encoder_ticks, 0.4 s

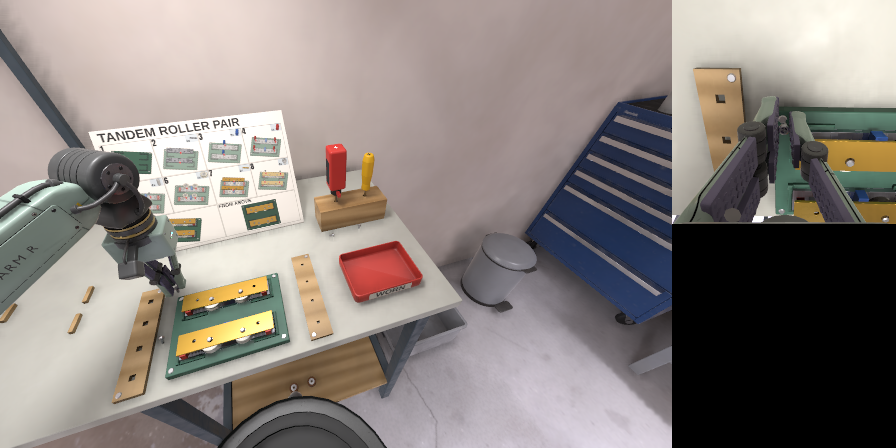R joints -84 100 76 113 -104 -100 -32, 616 194 59, 0 1 -100, 0 -100 -1, 8. Torso joints 602. Base. Head -18 43. Camera 235 -25 487, 70 -23 -68, -31 -95 0
1092,3182,2908,3335,860,915,1687,8,602,0,0,2048,1844,2532

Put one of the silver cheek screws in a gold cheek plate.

1075,3215,2856,3406,792,906,1616,0,601,0,0,2048,1844,2532
